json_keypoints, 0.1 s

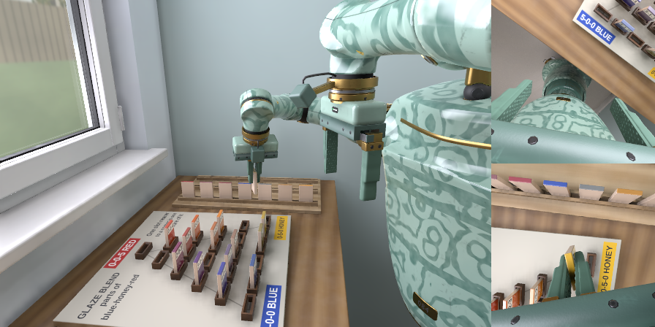R 357 -423 139, -2 -27 -96, -99 12 -1, 7. L 329 -14 276, 0 0 -100, -7 -100 0, 110. Base. Camera 611 428 466, -25 -92 -31, -96 28 -4
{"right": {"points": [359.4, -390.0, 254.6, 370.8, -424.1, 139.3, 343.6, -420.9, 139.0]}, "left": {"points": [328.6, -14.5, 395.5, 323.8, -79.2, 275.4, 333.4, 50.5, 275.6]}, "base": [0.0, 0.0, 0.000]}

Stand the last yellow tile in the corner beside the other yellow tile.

{"right": {"points": [352.9, -359.5, 231.3, 354.5, -393.5, 115.8, 334.8, -387.9, 115.7]}, "left": {"points": [328.3, -14.5, 395.4, 323.5, -79.2, 275.3, 333.1, 50.4, 275.4]}, "base": [0.0, 0.1, 0.000]}
